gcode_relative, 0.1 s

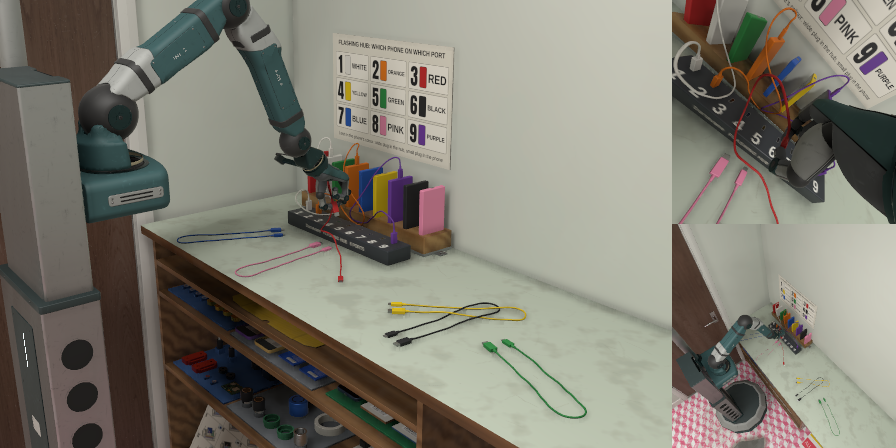R 636 31 103, 7 0 -100, 100 2 7, 5, tips 18 33 107, 19 59 107, 6 45 63. Base. Camera -550 -1573 732, 56 76 -32, 80 -60 -1

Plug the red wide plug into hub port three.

G91 G1 X3.7 Y23.5 Z0.1 A1.6 B0.0 C0.4 S0.0
